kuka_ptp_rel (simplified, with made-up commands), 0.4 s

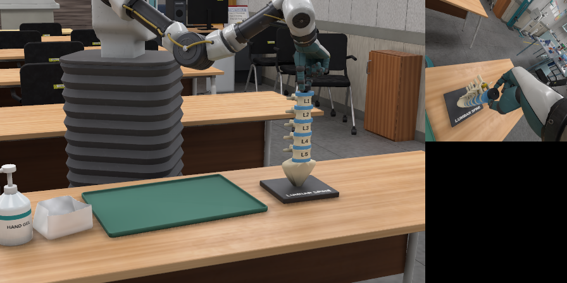R joints 53 22 71 54 -110 -60, 578 -305 307, 0 -1 -100, 36 93 -1, 17, tips 15 24 124, 15 69 125, 7 43 74, -10 40 66, -21 39 59. Torso joints 387. Base. Camera 598 -1902 575, -16 95 -26, 99 17 1

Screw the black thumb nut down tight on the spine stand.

PTP_REL {A1 -4.66, A2 0.96, A3 8.02, A4 -1.60, A5 4.64, A6 12.23}
GRIP(0.6)
SET_thumb({thumb_x 1.2, thumb_y 8.6, thumb_z -2.8})
SET_index({index_x 1.5, index_y -8.7, index_z -2.8})
SET_middle({middle_x 0.0, middle_y -0.1, middle_z -3.2})
SET_ring({ring_x 0.1, ring_y 0.0, ring_z -2.6})
SET_little({little_x 0.2, little_y 0.5, little_z -2.7})
